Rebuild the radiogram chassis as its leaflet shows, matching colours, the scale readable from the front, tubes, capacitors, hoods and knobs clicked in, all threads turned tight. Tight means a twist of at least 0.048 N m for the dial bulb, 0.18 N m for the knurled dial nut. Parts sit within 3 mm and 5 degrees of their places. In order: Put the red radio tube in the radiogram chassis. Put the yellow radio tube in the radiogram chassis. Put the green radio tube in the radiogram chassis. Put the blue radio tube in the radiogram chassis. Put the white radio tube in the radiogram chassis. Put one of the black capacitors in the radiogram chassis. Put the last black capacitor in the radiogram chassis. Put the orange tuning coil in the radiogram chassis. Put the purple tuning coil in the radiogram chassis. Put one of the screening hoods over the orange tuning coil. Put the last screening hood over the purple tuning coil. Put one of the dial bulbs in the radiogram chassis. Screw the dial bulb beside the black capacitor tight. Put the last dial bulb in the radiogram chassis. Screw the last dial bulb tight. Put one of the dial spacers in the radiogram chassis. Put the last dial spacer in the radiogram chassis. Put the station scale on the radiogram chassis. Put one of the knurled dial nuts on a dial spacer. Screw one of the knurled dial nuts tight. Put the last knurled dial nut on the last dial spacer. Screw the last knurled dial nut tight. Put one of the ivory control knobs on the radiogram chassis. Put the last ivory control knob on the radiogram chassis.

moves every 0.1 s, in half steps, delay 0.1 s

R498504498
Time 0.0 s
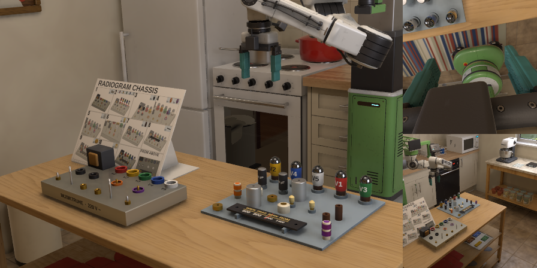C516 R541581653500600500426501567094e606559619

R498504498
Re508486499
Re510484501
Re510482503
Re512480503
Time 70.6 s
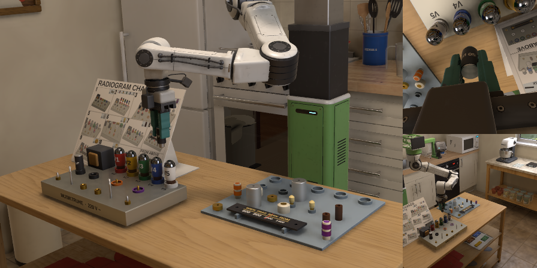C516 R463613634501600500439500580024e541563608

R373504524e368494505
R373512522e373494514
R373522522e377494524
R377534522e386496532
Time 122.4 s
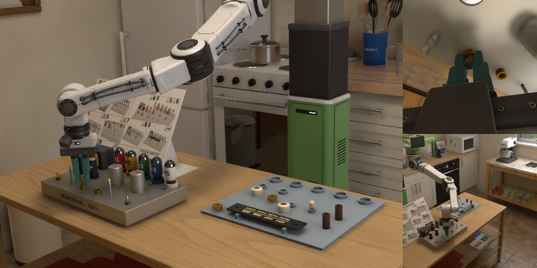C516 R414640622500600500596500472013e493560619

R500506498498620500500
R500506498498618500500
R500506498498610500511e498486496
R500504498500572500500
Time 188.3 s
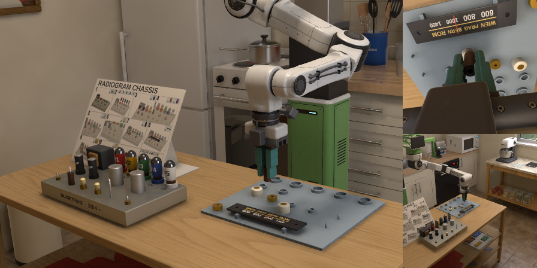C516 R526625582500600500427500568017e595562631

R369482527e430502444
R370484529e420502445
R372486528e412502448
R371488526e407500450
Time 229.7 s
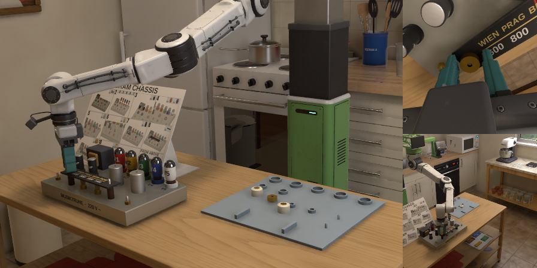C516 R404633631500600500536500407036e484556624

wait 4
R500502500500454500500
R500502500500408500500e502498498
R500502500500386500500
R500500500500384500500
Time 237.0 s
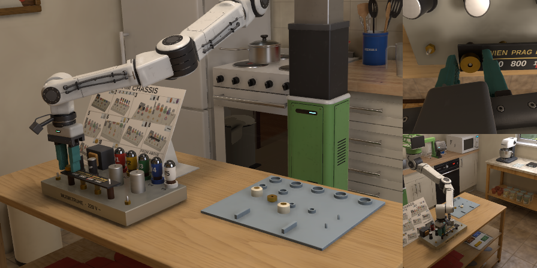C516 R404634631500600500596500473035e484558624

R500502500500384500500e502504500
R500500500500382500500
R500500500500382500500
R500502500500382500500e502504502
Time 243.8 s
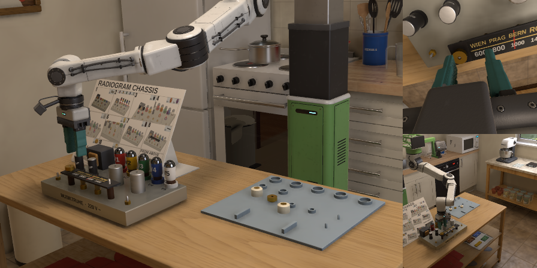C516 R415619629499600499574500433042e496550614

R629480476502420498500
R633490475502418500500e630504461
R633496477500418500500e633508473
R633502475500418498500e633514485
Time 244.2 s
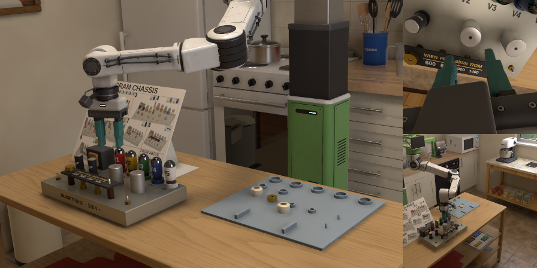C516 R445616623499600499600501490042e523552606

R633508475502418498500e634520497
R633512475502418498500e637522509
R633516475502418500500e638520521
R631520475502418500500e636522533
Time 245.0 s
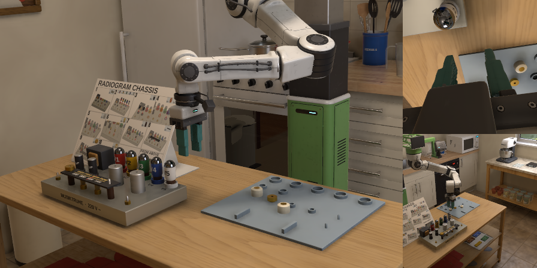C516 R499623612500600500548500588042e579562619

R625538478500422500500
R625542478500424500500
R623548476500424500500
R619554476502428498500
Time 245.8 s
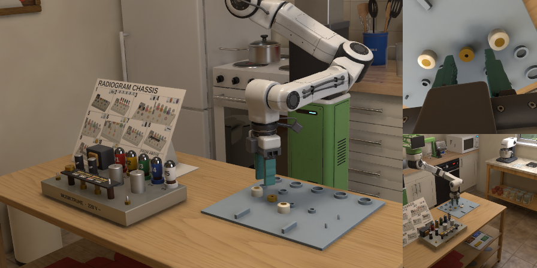C516 R541644604500600501462499593042e606574653

R512534497
hold
hold
hold
R500512500
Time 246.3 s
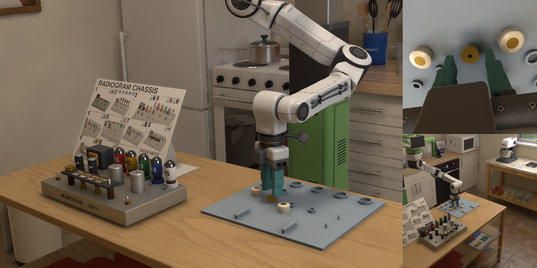C516 R542648604500600500460500591042e606575655

R500522500
R500528500
R500524500498500500480
R500516500
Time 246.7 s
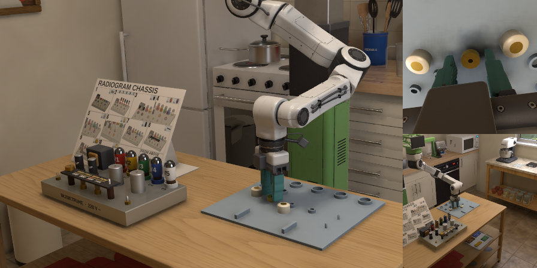C516 R542652604500600500460500592042e605577656

R500508500
R500504500
hold
hold
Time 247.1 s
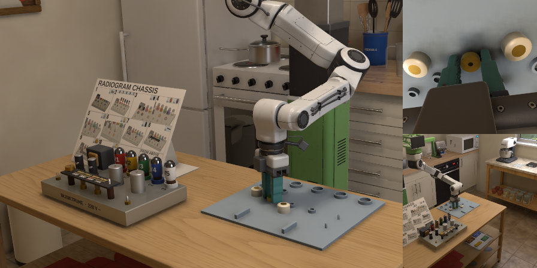C516 R542653604500600500460500591026e605577656

hold
hold
R500502500500500500495
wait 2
R492482501500494500500
R480460499500486500500
R450446499500466500500
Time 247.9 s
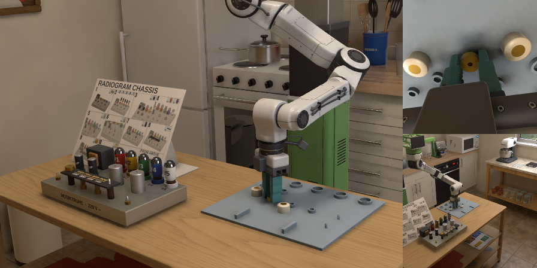C516 R540649604500600500455500590025e604577655

R418444497502444500500
R394448497502430500500
R383454496500422500500
R378458498500418500500e410532438
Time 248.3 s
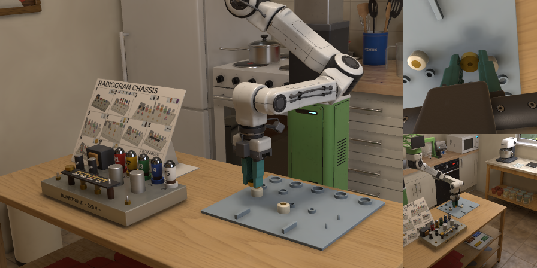C516 R524639603500600500425500566025e591584646

R376462498500416500500e414498417
R375466496500414500500e414476407
R375468496498414500500e408470414
R373472496500414502500e401470424
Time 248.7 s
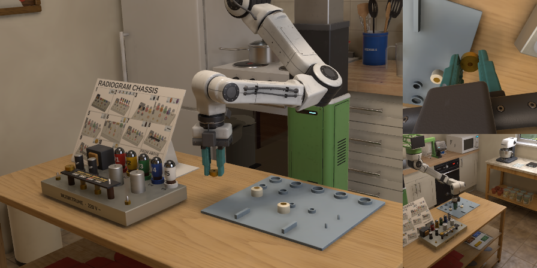C516 R498631603501600500401501512025e572582628

R373474496500414502500e392478439
R373478494500412502500e386478447
R371480496498412500500e381482460
R371482494498412500500e376490476
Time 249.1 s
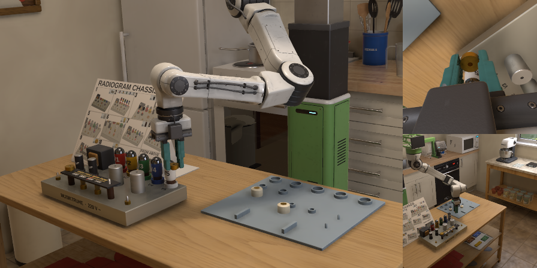C516 R472625602501600501412501452025e549578617

R371488494498412502500e375494490
R377498496498414502500e380494500
R387506495498422502500e390490505
R416518496498442500500
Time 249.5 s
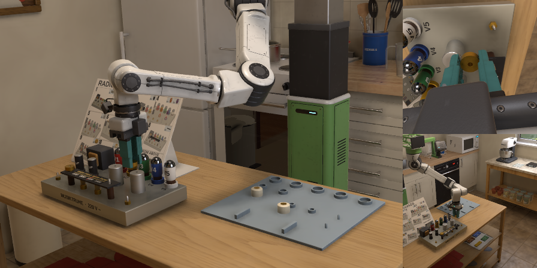C516 R446623602501600501455501411025e523576617

R450526495498464500500
R478522495498482502500
hold
hold
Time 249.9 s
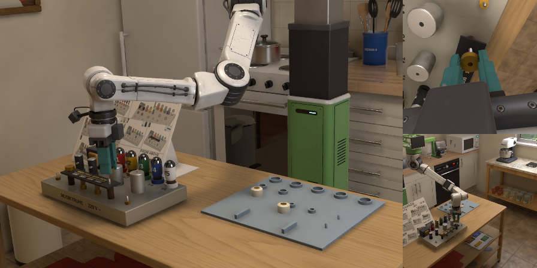C516 R436627601500600500477500403025e517577619

R502502500500500500500
hold
R502508500
R502518500
R502524500
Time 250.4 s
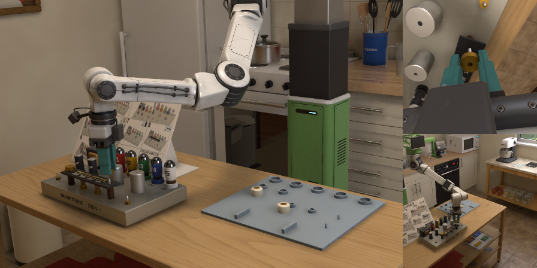C516 R436628601500600500478500403025e517577619

R500522500
R500520500
R500520500
R500522500
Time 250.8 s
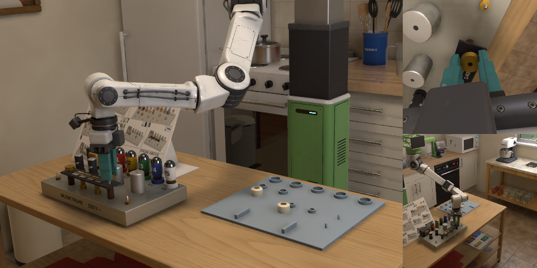C516 R436630601500600500477500403025e517578620

hold
hold
hold
R502512500
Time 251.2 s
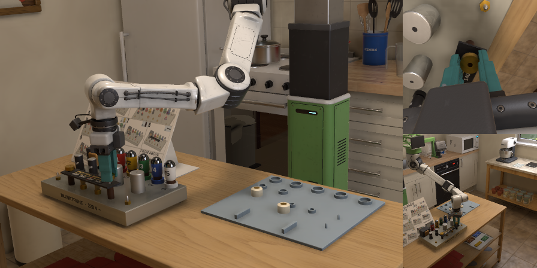C516 R436631601500600500477500403025e517579620

R502510500
R504508500
R504508502
R502508504
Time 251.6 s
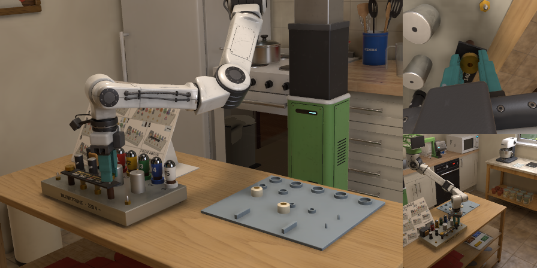C516 R436631601499600500477500403025e517579620

hold
R500508504
R498508504
R496508504
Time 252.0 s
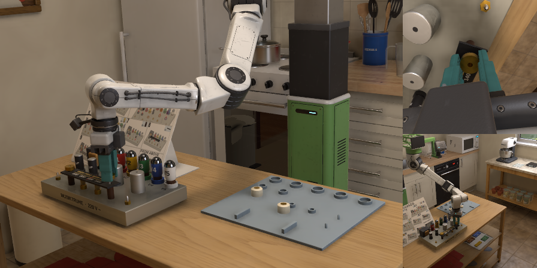C516 R436631601500600500477499403025e517579620

R498506500
R498502500
R498502498
R498500496
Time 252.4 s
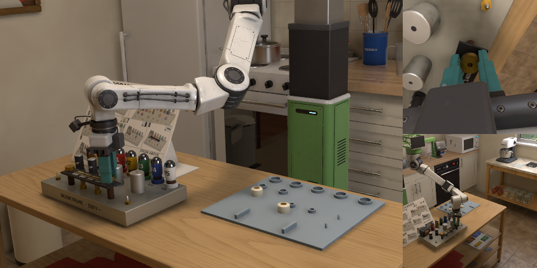C516 R436632601500600500478500403025e516579620

R500500496
R502500496
hold
R504500498
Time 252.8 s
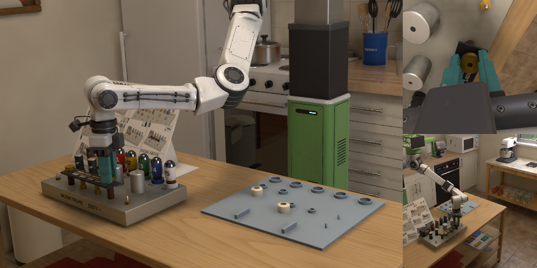C516 R436632601500600500477500403025e516579620

hold
hold
R500502500
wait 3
R502506500
R502508500
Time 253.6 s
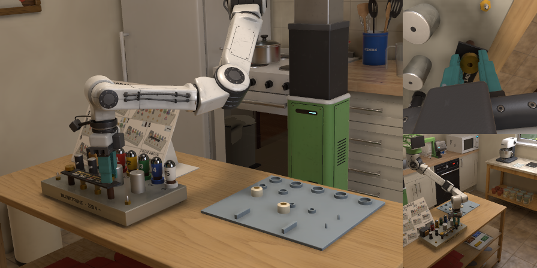C516 R436632601500600500477500403025e517579620

R502508500
hold
hold
hold
R502504500500546500500e501482486
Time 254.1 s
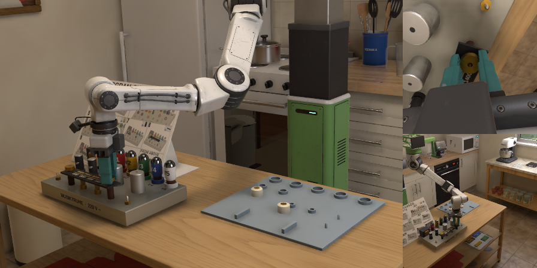C516 R436633601500600500477500403025e517579621

R502504500500592500500
R502502500500616500500
R502502500500618498500e501472482
R502502500500618498500
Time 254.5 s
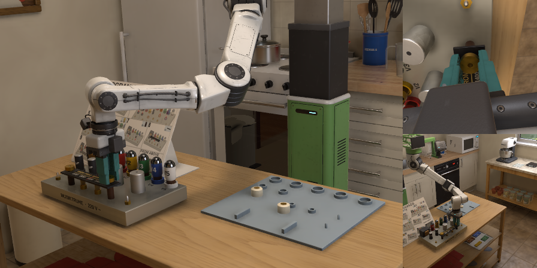C516 R436633601500600500425500434025e517575617

R502502500500618500500
R502502500500618500500e503474484
R502502500500618500500
R500502500500618500500
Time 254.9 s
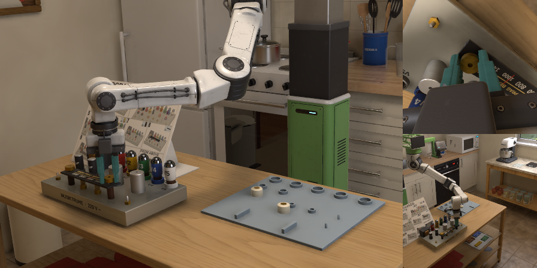C516 R436633601500600500403500522025e518570614

R500500500500618498500e497474488
R500502500500616498500
R500502500500616500500
R500502500500618500500e501476488
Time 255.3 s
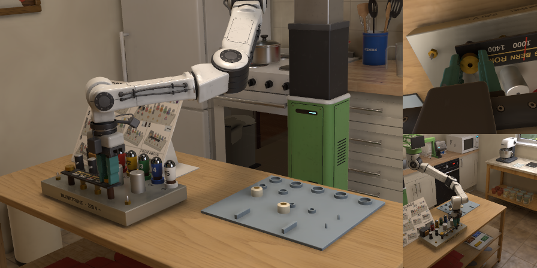C516 R436633601500600500442500582025e517566613

R502502500498618500500
R502502500498618500500
R502502500500618500500e497478492
R502502500500618498500
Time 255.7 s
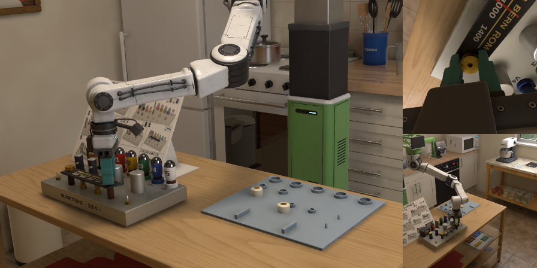C516 R436633601500600500523500597025e517562611

R500502500500616498500
R500502500500616500500e497480492
R500502500500618500500
R502502500498618500500
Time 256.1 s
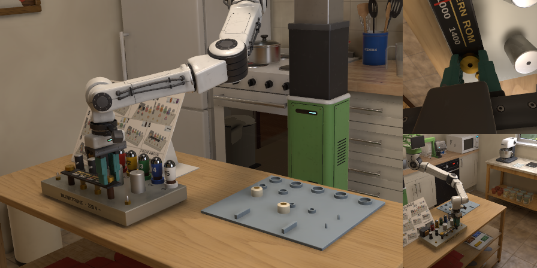C516 R436633601500600501587500549025e516559609

R502502500498618500500
R500502500500616500500e500482494
R500502500500616500500
R500502500500618500500
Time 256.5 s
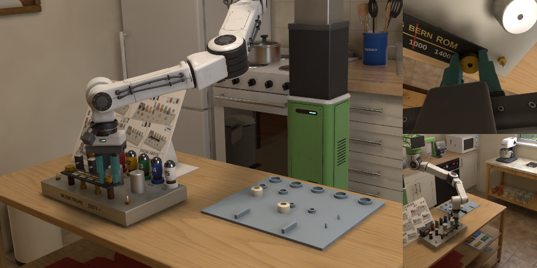C516 R436633601500600500595500468025e516556609

R500502500500610500510e500486496
R500502500500572500500
R500502500500530500500
hold
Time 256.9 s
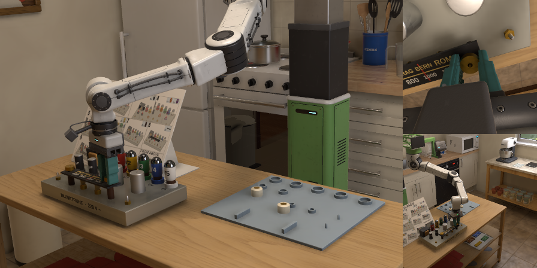C516 R436633601500600500557500418026e516555608

hold
hold
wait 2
R500502500500454500500
R500502500500406500500e500502500
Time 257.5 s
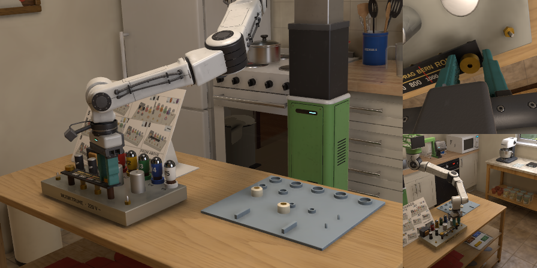C516 R436633601500600500559500419035e516555608

R500502500500384500500
R500502500500384500500
R500502500500382500500
R502502500500382500500e504508502
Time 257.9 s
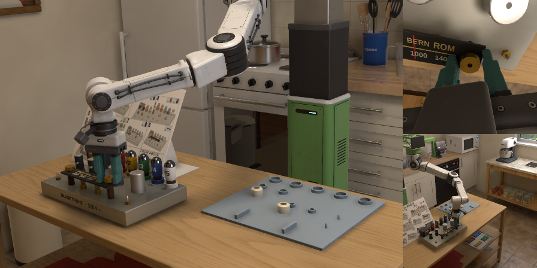C516 R436633601500600500600500497035e516558609

R500500500500382500500
R500502502500382500500
R500502502500382500500e502510504
R500502500500384500500
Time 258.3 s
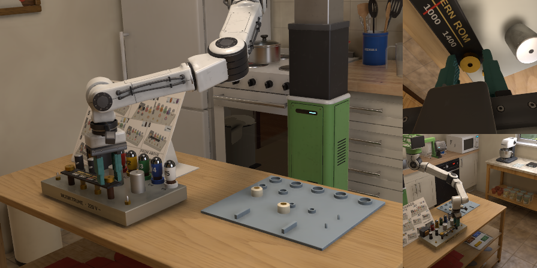C516 R436633601500600500576500565035e517561610

R500502500500384500500
R500504502500382500500e502512504
R500500500500382500500
R500500500500382500500
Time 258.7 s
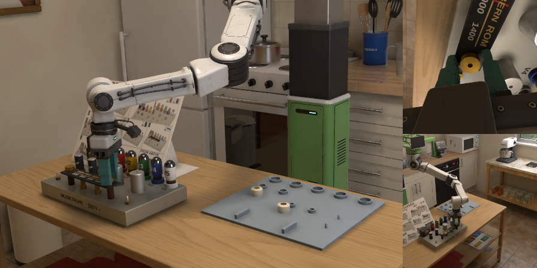C516 R436633601500600500502500600035e517563611

R500502500500384500500
R500502500500384500500e500514506
R500502500500382500500
R500500500500382500500
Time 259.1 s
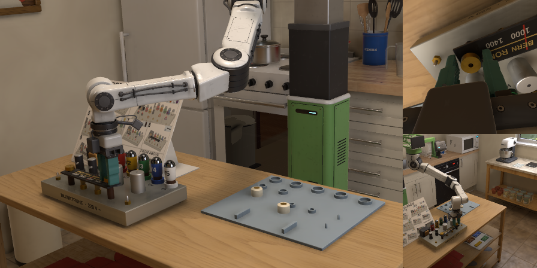C516 R436633601500600500427500569035e518568613

R500502502502382500500e501518510
R500502500500384500500
R500502500500384500500
R500502502500382500500e499518510
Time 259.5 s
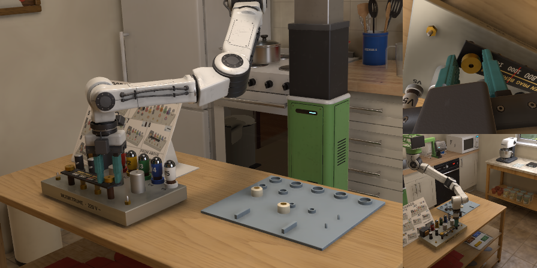C516 R436633601500600500400500492035e517572616

R500502502500382500500
R500500500500382500486
R500502500500384500500e497520514
R500502498500390500500
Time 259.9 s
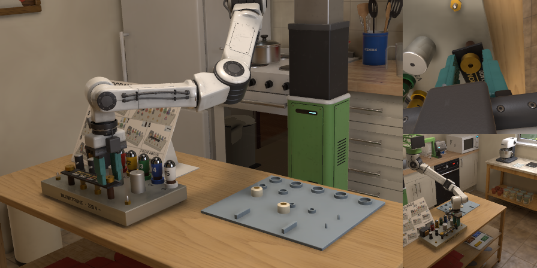C516 R436633601500600500448500415035e517577619

R500502500500428500500
R500502502500480500500
R500502500498542500500
R500502500500590500500e503476482
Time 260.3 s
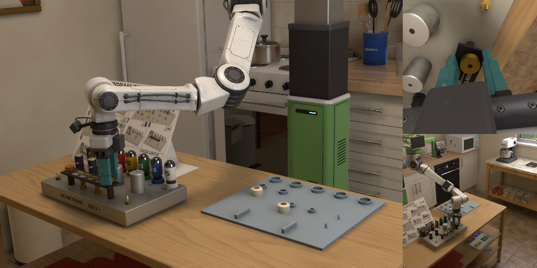C516 R436633601500600500472500404035e517578620

R500502500500612500500
R500502500500616500500
R500502500500618500500e503472484
R500502500500618500495
